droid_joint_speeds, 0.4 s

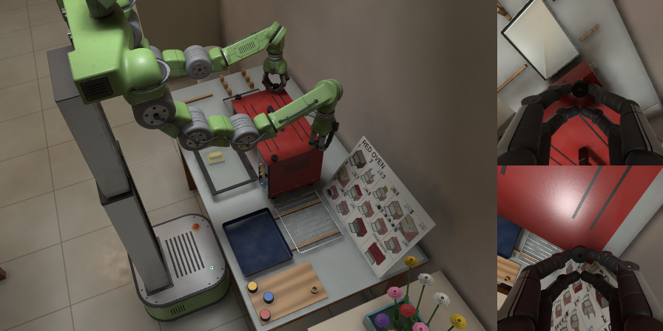R joints 3 34 17 60 123 144 88, 627 -220 258, -1 0 -100, 84 54 0, 19, tips 19 -17 147, 18 18 146, -18 7 143, -18 -8 143. L joints -6 19 48 39 130 135 -82, 606 141 259, 0 -1 -100, 79 -61 0, 19, tips 19 17 147, 18 -18 147, -18 -8 143, -18 7 143. Torso joints 836. Base. Camera 30 -1133 1442, 21 60 -77, 93 -37 -5

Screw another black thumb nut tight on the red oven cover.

[0.01, -0.07, -0.16, 0.37, -0.22, 0.28, 1.99, 0.97, 0.000, 0.000, 0.000, 0.000, 0.005, 0.000, 0.000, 0.004, 0.001, 0.000, -0.004, 0.001, 0.06, -0.16, 0.39, -0.34, 0.11, -0.17, -2.17, 0.97, -0.002, -0.003, -0.003, 0.001, 0.004, -0.003, 0.000, 0.008, -0.005, 0.000, -0.006, -0.001, 0.000, 0.000, 0.000, 0.000]
